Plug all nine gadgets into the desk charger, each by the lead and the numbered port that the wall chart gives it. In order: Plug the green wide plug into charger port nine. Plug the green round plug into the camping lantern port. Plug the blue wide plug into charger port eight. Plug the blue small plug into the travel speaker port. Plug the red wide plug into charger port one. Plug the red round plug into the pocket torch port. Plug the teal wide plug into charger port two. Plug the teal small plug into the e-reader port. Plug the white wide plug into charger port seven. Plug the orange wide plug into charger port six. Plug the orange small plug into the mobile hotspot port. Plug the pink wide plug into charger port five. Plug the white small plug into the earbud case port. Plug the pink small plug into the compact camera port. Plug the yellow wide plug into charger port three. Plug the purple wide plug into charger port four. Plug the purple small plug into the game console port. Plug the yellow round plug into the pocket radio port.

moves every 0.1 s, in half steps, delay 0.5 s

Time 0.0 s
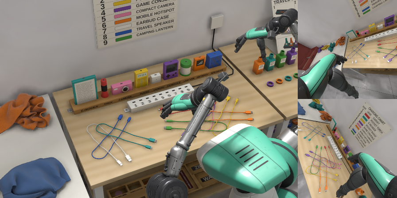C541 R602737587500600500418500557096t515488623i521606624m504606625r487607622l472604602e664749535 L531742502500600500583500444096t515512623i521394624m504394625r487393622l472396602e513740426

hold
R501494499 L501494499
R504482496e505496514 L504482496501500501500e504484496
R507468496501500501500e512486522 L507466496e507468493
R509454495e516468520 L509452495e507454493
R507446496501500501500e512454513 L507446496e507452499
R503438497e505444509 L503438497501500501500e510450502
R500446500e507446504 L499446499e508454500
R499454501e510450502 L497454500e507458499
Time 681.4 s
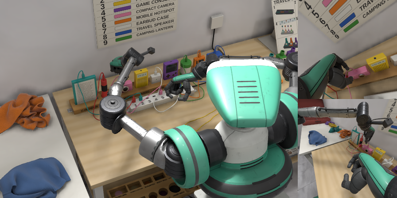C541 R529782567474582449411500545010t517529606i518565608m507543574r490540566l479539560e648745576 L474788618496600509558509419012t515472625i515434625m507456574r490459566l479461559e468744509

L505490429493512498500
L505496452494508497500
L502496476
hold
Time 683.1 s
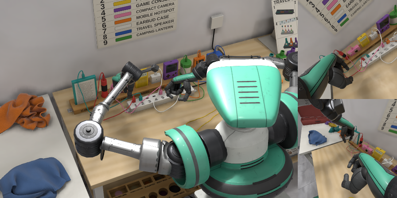C541 R529783567475582449411501545010t517529606i518565608m507543574r490540566l479539560e649745576 L480780578501600500540500408012t515472625i515434625m507456574r490459566l479461559e455740477

B484471501
B490482500
hold
hold
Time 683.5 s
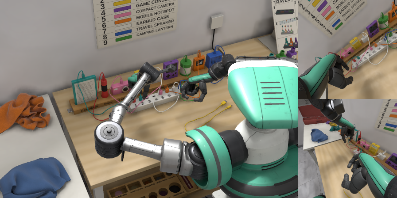C541 R547782566474582449411500545010t517529606i518565608m507543574r490540566l479539560e666745575 L498780577500600500540500408012t515472625i515434625m507456574r490459566l479461559e471740476

hold
hold
L504496499
hold
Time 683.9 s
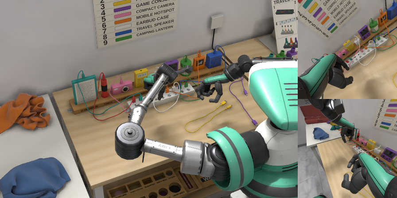C541 R561782565474582449410500545010t517529606i518565608m507543574r490540566l479539560e679745574 L512779575500600500540500408012t515472625i515434625m507456574r490459566l479461559e485740475

hold
hold
Rt500499501i500501501
Rt500495507i498507508
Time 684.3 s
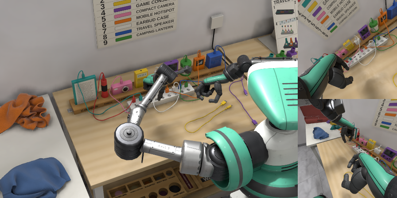C541 R560783565475582449410500545010t517529606i518565608m507543574r490540566l479539560e680745574 L511780576500600500540500408012t515472625i515434625m507456574r490459566l479461559e485740475

Rt501482516i497521516
Rt500470516i498533514
Rt501467508i500527506
Rt499478502i501514500
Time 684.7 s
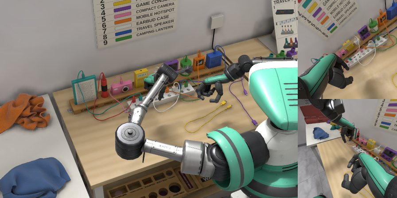C541 R561782565475582449410500545010t517529606i518565608m507543574r490540566l479539560e680745574 L512780576500600500540500408012t515472625i515434625m507456574r490459566l479461559e486740475

Rt497490499i500507498
Rt497496499i500504499
hold
hold
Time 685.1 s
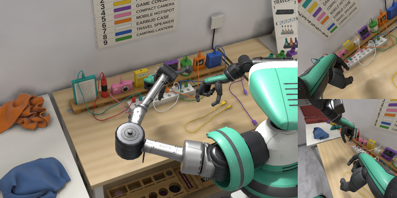C541 R561782565475582449410500545040t518511622i514589625m507543574r490540566l479539560e680745574 L512780576500600500540500408012t515472625i515434625m507456574r490459566l479461559e485740475

R505502506503502497500t500507501i500492502 L504498499499504496500
R512506516509506495500t500513502i500488502 L510494496499510490500
R523512531515512489500t500515501i500489501 L517490495499520482500
R532516541520516484500t500512500i500489500 L523488492498526474500
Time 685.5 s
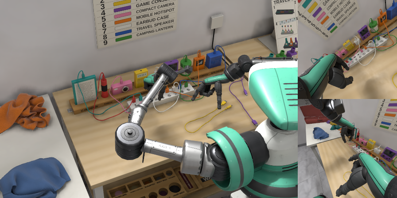C541 R561782565475582449410500545071t516489623i515605624m507543574r490540566l479539560e680745574 L512780576500600500540500408012t515472625i515434625m507456574r490459566l479461559e485740475

R541522552526520481500t500510500i500489500 L529484490498534466500
R545526560531522477500t500511500i500489500 L534482490497540462500
R549530564532522476500t500512500i500489500 L537482490497542459500
R549530564533522474500t500510500i500489500e509480495 L539482491499542457500
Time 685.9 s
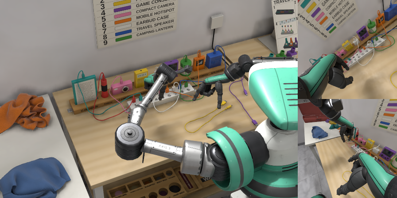C541 R562783566475584451411501546061t515495624i515598626m507543574r490540566l479539560e680744574 L513779575503600499537498407012t515472625i515434625m507456574r490459566l479461559e485741474

R549534564532522476500t500509500i500488500e507484496 L537482490499542457500
R547536563529520478500t500509500i500494500e506492497 L539482491497542459500
R549546561523512484500t500503500i500495500 L539484491497542459500
R546552558516504488500t500504500 L540484493497542459500
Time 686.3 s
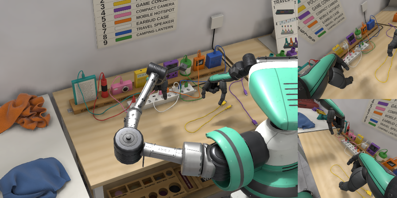C541 R570788577481593469418503558039t515510625i515583626m507543574r490540566l479539560e684740572 L519776573524597494514491401012t515472625i515434625m507456574r490459566l479461559e485742471

R542556551509498492500t500503499i500494499l500500499 L537486493497538462500
R535552541504494496500t500502500i500499500l501500500 L533488494497532467500
R526540531503494500500 L523490495498522477500
R516526518501494501500 L516494496499514484500
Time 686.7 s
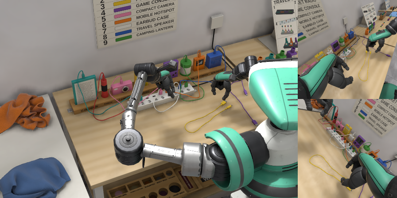C541 R580795591494599492428501569019t515523625i515570626m507543574r490540566l479539560e686738571 L528772571547586482482490402012t515472625i515434625m507456574r490459566l479461559e485746474

R508512509 L506498497500508492500
hold
L500498500
hold
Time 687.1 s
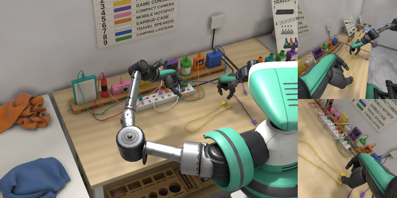C541 R588806602500600499428500570013t515527624i515566625m507543574r490540566l479539559e689742570 L536769569561572467455497411012t515472625i515434625m507456574r490459566l479461559e487751481

hold
hold
R500504503500502500500
R500510508
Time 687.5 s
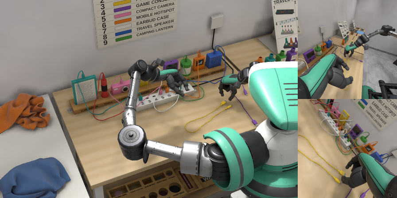C541 R591810604499600500426500568014t515526625i515567626m507543574r490540566l479539560e691744570 L538768568564567462448501414012t515472625i515434625m507456574r490459566l479461559e488753484

R497520514500502500500
R497526517500504500500
R498530515e488504505
R500530511500504500500
R500530506
R501530501
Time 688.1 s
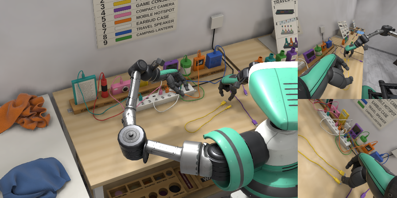C541 R591811605499600500427500568014t515526625i515567626m507543574r490540566l479539560e690744570 L538768568564567462448501414012t515472625i515434625m507456574r490459566l479461559e488753484

R500524500
R500520500
R500514500
R500508500
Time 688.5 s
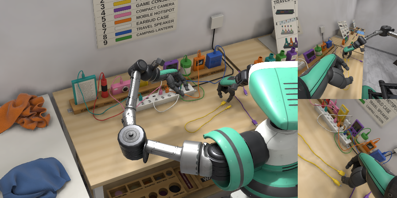C541 R590816608499600500428500570014t515526625i515567626m507543574r490540566l479539560e688745571 L538768568564567462449501414012t515472625i515434625m507456574r490459566l479461559e488752484

hold
hold
hold
R500504500t500506500i500494500
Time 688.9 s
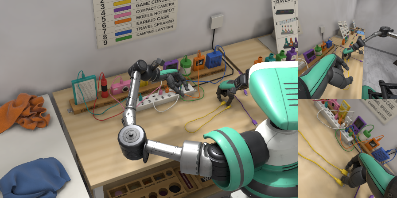C541 R590822608499600499429500570014t515526625i515567626m507543574r490540566l479539560e687748571 L538768568564567462449500414012t515472625i515434625m507456574r490459566l479461559e488752484

R500502500
R501500501t500507500i500493500
Rt500506499i501493499
Rt500506500i501493500
Rt500503499i501496499
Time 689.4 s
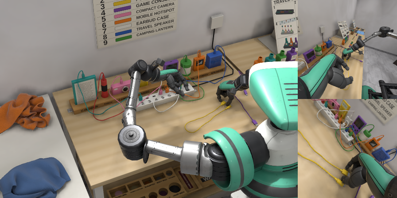C541 R590822608499600499429500570015t515526625i515567626m507543574r490540566l479539560e687748572 L538768568564567462449501414012t515472625i515434625m507456574r490459566l479461559e488752484

Rt500507498i501493498m499500499r500500499l500500499
R501502499t501511496i502489495m500500497r500500497l500500497
Rt501512496i502487496
Ri502488496m500500497r500500497l500500497
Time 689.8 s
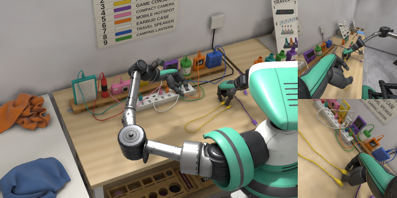C541 R590822609499600499429500570005t515532625i515561626m507543574r490540566l479539560e687748572 L538768568564567462449500414012t515472625i515434625m507456574r490459566l479461559e488752484

Rm500500497r500500497
R500498500m500500497r500500497l501501498
R500492500m500500497r500500497l501501498
R499480499
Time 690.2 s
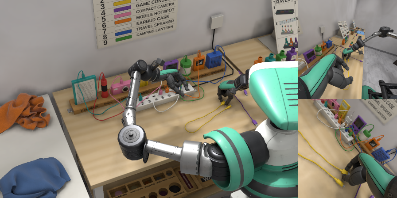C541 R590822609499600500429500570004t515533625i516560626m506544572r490540565l479539558e687748571 L538768568564567462449500414012t515472625i515434625m507456574r490459566l479461559e488752484

R499464499m500500497r500501497l500500498
R497448497496500501500 L504496499
R496440493491502503500m500500497l500500498e501472499 L510492499
R488438487480506505500 L516484499
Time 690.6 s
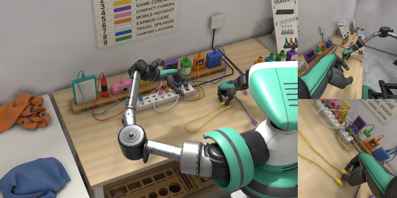C541 R590822608499600499429500570003t515533624i516559626m507544569r490540561l479540555e687748571 L538768568564567462449500414012t515472625i515434625m507456574r490459566l479461559e488752484

R482444481469508507500t502511497m500501498r499501499l500501499 L521478499e500486503
R474454475457512510500 L528474498
R470466468449514512500 L533474500
R469474463444516514500r500502499l500501499 L531482501
